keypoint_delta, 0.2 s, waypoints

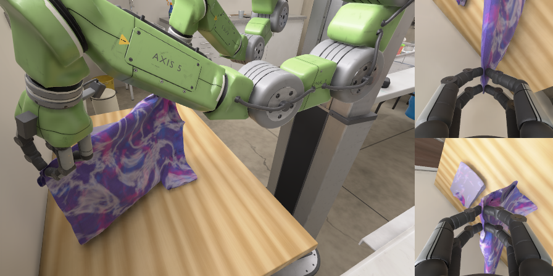R -134 256 620, -41 90 15, 84 44 -32, 0, tips 19 -9 144, 18 7 144, -18 7 144, -18 -9 144. L -257 256 297, -41 90 15, 84 44 -32, 0, tips 18 9 145, 18 -8 145, -18 -8 144, -18 8 144. Base. Camera 518, 1 57 82, 100 -1 0

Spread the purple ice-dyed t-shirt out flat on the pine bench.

R481488500482491492482494495t500521488i500469480m500468480r500532480 L510488489480492499488494493t501478487i500533479m500533478r500467479 B500500500
